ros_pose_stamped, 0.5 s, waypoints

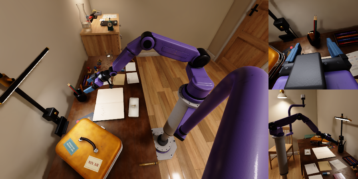R 584 298 154, 61 60 -51, 70 -71 0, 91. Camera 29 479 674, 42 -51 -75, -78 -63 0
pose: {position: {x: 0.5839, y: 0.2984, z: 0.1536}, orientation: {x: -0.805, y: -0.329, z: -0.457, w: 0.187}}
gripper: {position: 0.0914}

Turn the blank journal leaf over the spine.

pose: {position: {x: 0.5775, y: 0.2911, z: 0.1582}, orientation: {x: -0.806, y: -0.330, z: -0.455, w: 0.187}}
gripper: {position: 0.0936}
